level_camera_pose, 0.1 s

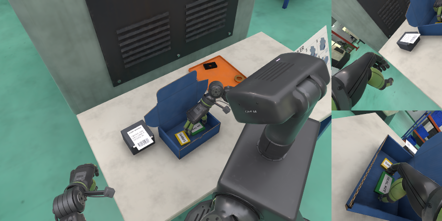R 90 965 678, -1 100 0, -86 -1 -51, 69, tips 15 5 124, 24 89 125, 7 89 125, -10 43 56, -22 42 51. L -302 806 352, -4 98 18, 15 18 -97, 32, tips 15 -23 124, 21 -70 125, 4 -70 125, -12 -71 122, -27 -73 109. Base. Camera 989, -5 77 63, 100 6 0
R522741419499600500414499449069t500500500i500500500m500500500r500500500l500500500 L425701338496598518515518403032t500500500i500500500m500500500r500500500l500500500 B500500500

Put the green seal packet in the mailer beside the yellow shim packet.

R522742419499600500414499449054t501520499i499490500m500489499 L424702338496598518515518403033r500501500
